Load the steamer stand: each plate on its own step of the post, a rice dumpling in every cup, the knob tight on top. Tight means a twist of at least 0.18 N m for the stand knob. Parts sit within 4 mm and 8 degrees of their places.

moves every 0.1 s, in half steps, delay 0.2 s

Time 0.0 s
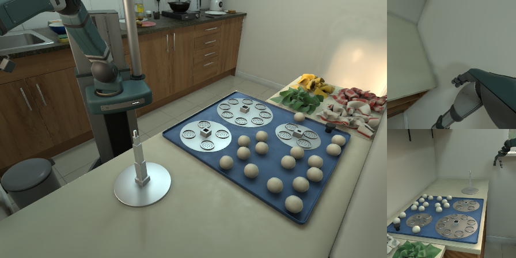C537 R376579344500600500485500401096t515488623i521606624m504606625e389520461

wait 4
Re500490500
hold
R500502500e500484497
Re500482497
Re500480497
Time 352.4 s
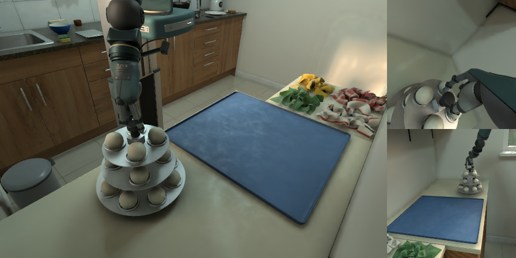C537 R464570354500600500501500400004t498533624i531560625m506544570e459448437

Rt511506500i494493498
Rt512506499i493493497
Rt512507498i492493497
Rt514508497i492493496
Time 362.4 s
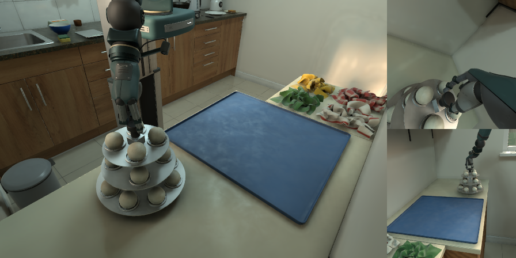C537 R464571354500600500501500400007t500531625i529562625m506544570e459448437

Rt514508498i492492497
Rt513509497i492491496
Rt512511497i493490497
Rt511512497
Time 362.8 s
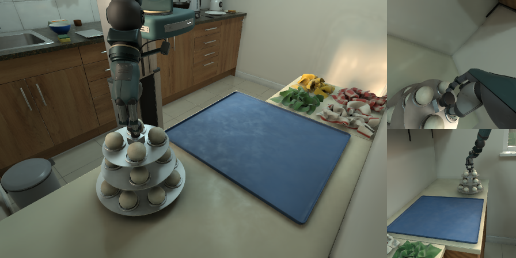C537 R464571354500600500501500400014t507527625i521567626m506544570e459448437

Rt505499500i497501500
Rt503497500i499503500
Rt501495500i500504500
Rt496497500i503503500
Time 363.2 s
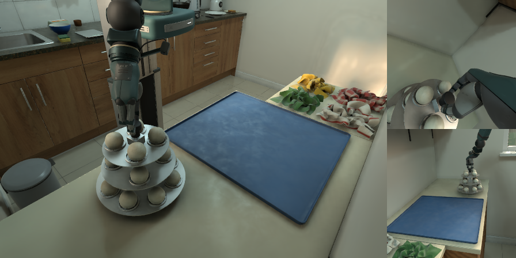C537 R464571354500600500501500400018t514524625i515570626m506544570e459448437

Rt489500500i510500500
Rt483506500i515495500
Rt484509499i516491499
Rt492510499i509491499
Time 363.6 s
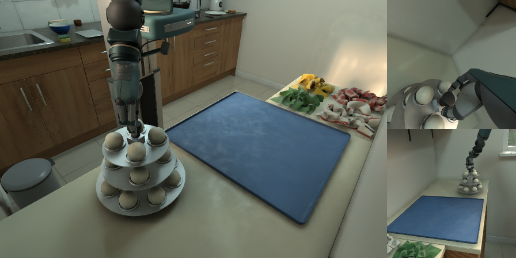C537 R464571354500600500501500400020t504523625i524571626m506544570e459448437

Rt501511499i500490498
Rt508512500i494488498
Rt510512499i493488497
Rt510507500i494492498
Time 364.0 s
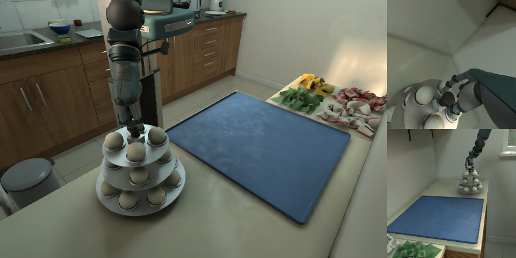C537 R464571354500600500501500400004t497533624i532561624m506544570e459448437

Rt511506500i494493498
Rt512506499i493493497
Rt512506499i492493497
Rt513507498i492493497
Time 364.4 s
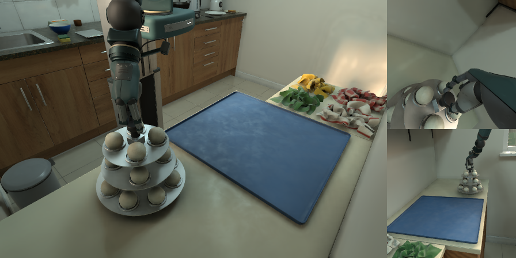C537 R464570354500600500501500400007t500531625i529562625m506544570e459448437

Rt514509498i492492497
Rt513510497i493491497
Rt512511497i494490497
hold
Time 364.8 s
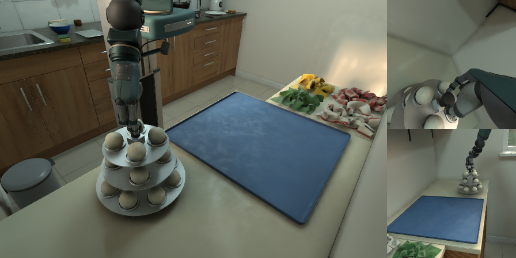C537 R464570354500600500501500400014t509526625i520567626m506544570e459448437

Rt503498500i497503500
Rt501496500i499505500
Rt499496500i502505500
Rt492498500i508501500
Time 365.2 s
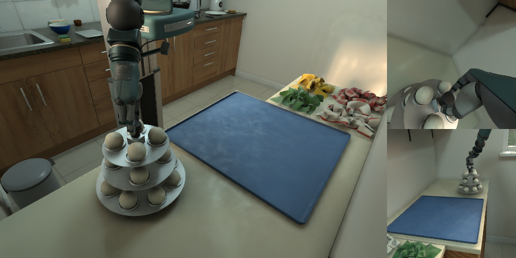C537 R464571354500600500501500400018t514524625i515570625m506544570e459448437

Rt485503500i514496500
Rt483508500i516492500
R500500500t488510499i511491499
Rt497511500i503491499
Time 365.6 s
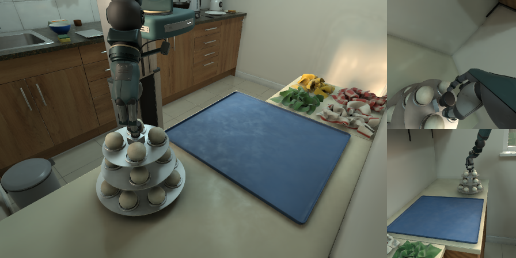C537 R464571354500600500501500400017t501524625i528569626m506544570e459448437

Rt506512500i496489498
Rt510513499i493488497
Rt511507500i494492498
hold
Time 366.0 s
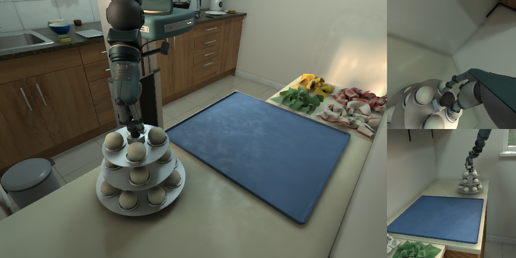C537 R464571354500600500501500400004t498534625i531561625m506544570e459448437

Rt511505499i493493497
Rt512506499i493493497
Rt513507498i492493496
Rt513508498i492492497
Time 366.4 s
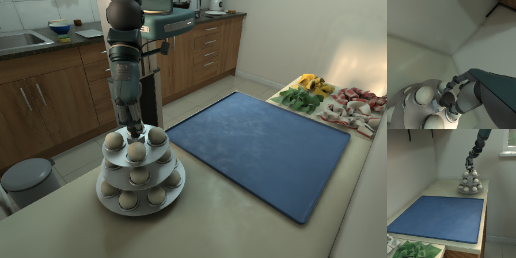C537 R464571354500600500501500400009t501530625i527563625m506544570e460448437

Rt514510497i493491497
Rt512511497i494490497
Rt511512497i496489497
Rt505499500i497502500
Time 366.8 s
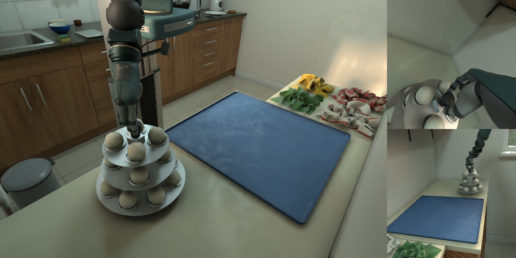C537 R464571354500600500501500400015t510526625i518567625m506544570e460448437

Rt502496500i498504500
Ri500505500
Rt495498500i505502500
Rt488501500i512499500
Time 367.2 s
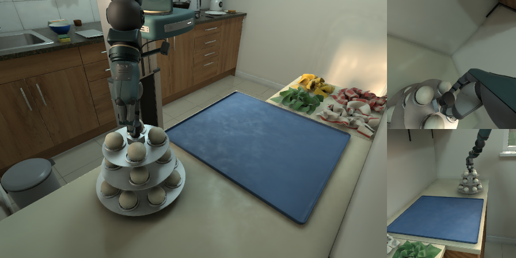C537 R464571355500600500501500400020t514523625i515571625m506544570e460448437

Rt483506500i516494500
Rt485509499i515491500
Rt493510499i507491499
Rt503512499i499489498
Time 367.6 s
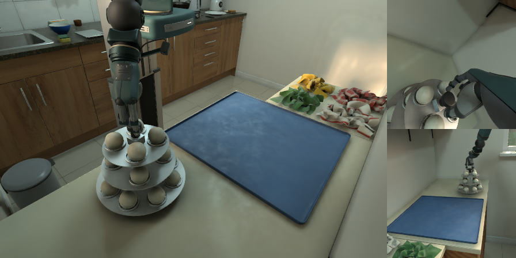C537 R464571354500600500501500400015t498526625i531568625m506544570e459448437

Rt509513500i493488497
Rt511508501i493491498
Rt510506500
Rt511506500i494493498
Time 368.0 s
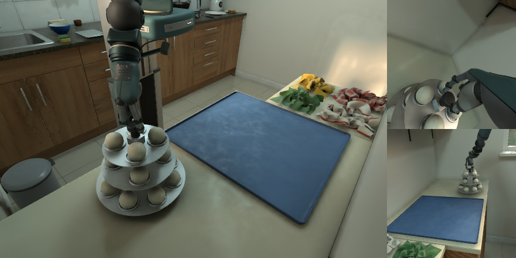C537 R464571354500600500501500400004t498533625i531561625m506544570e459448437

Rt511506499i493493497
Rt512507498i492493496
Rt513508498i492493497
Rt513509497i492492497
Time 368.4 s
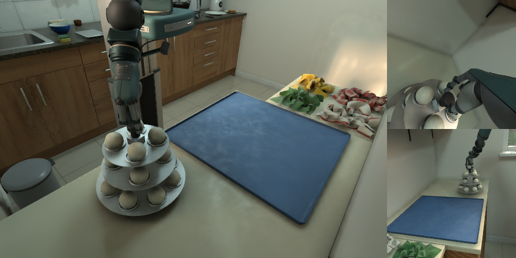C537 R464571354500600500501500400010t502529625i526564625m506544570e460448437

Rt513510497i494490497
Rt511511497i495490497
Rt505500500i496501500
Rt503498500i498503500
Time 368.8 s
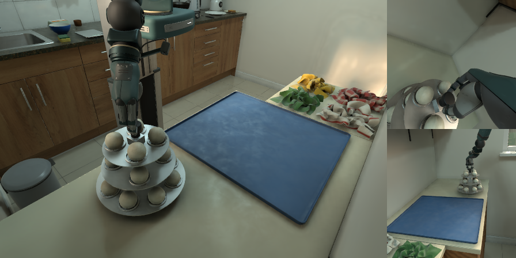C537 R464571354500600500501500400015t511525625i517568625m506544570e459448437

Rt501496500i499505500
Rt498497500i502503500
Rt491499500i509500500
Rt485504500i515495500
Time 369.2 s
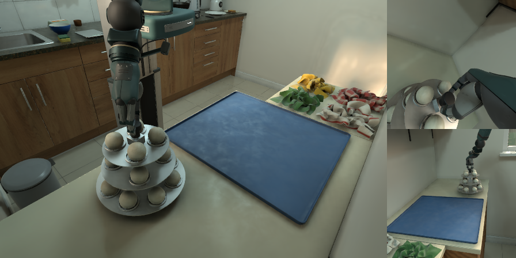C537 R464571355500600500501500400021t513522625i515572625m506544570e459448437

Rt483508499i516492499
Rt490510499i510491499
Rt499511500i502490499
Rt508513500i495488498
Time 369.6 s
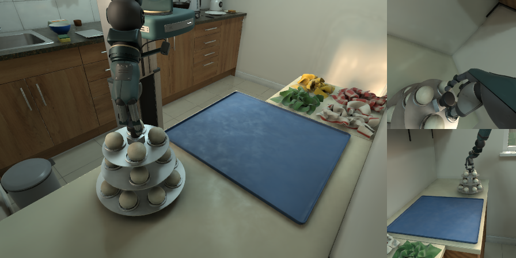C537 R464571354500600500501500400012t496528624i533566625m506544570e459448437

Rt510512500i493488498
Rt510507500i494492498
R500502500t511506500i494493498
Rt511506499i493493497
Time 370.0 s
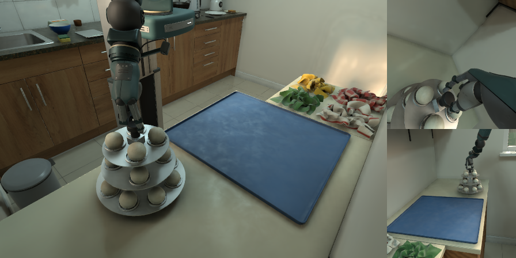C537 R464571354500600500501500400004t498533625i531561625m506544570e459448437

Rt512506499i492494497
Rt513507498i492493497
Rt514508498i492492497
Rt514510497i493491497
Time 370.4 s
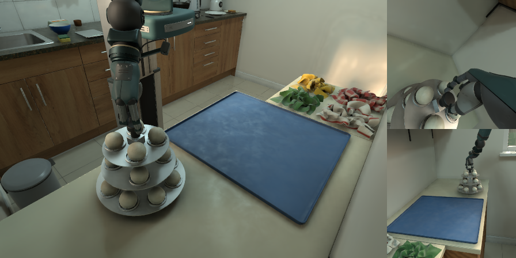C537 R464571354500600500501500400011t503529625i525565625m506544570e460448437

Rt512511497i494490497
Rt510512497i496489497
Rt504499500i497502500
Rt502496500i499505500
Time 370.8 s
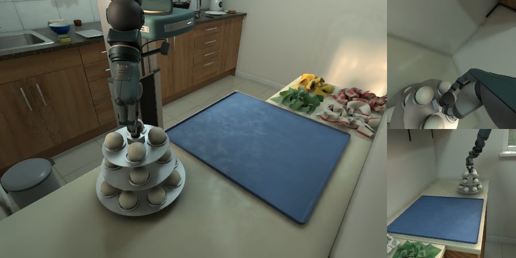C537 R464571354500600500501500400016t512525625i516568625m506544570e459448437

Rt500496500i501505500
Rt494498500i506502500
Rt487502500i513497500
Rt482507500i516492500
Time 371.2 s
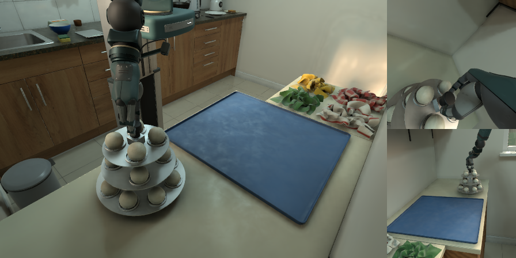C537 R464571355500600500501500400022t513522625i517573625m506544570e459448437

Rt486510499i513491499
Rt495510499i505491499
Rt505512500i497489498
Rt510513499i493488497
